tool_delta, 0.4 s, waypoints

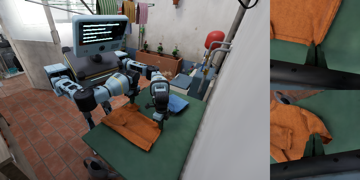R -4 548 679, 0 100 0, 67 0 74, 2. L 177 591 501, 11 99 -9, 61 1 79, 3. Base. Camera 1409, 2 55 84, 100 -3 0

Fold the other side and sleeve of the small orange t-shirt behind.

R500501500500500500501 L501499501500500500499
